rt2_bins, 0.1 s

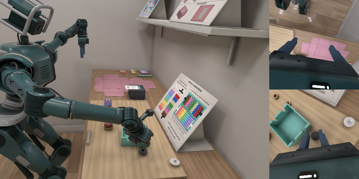R 602 -413 69, 41 41 -81, 71 -70 0, 32. L 288 331 293, 0 0 -100, 0 100 0, 110. Base. Camera 414 -1104 581, 17 92 -36, 99 -16 7

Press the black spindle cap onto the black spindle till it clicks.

0 128 128 122 128 128 128 209 128 128 128 128 128 128 0 128 128 128
